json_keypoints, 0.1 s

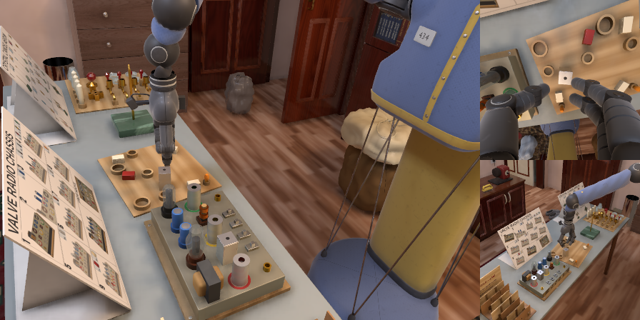R 853 -169 129, 0 1 -100, -25 -97 0, 35, tips 0 -29 176, 15 28 179, -15 28 178. Base. Camera 1090 616 651, -42 -72 -55, -89 46 8
{"arm": {"points": [852.9, -169.5, 248.9, 859.4, -142.2, 129.0, 845.8, -195.5, 128.7], "thumb": [0.0, -29.4, 176.5], "index": [15.2, 28.4, 178.5], "middle": [-15.2, 27.9, 177.8]}, "base": [0.0, 0.0, 0.000]}

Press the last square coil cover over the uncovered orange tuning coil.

{"arm": {"points": [854.6, -180.9, 234.1, 861.5, -154.0, 114.2, 847.7, -207.0, 114.0], "thumb": [0.0, -29.0, 176.6], "index": [15.2, 27.6, 178.4], "middle": [-15.2, 28.0, 177.7]}}
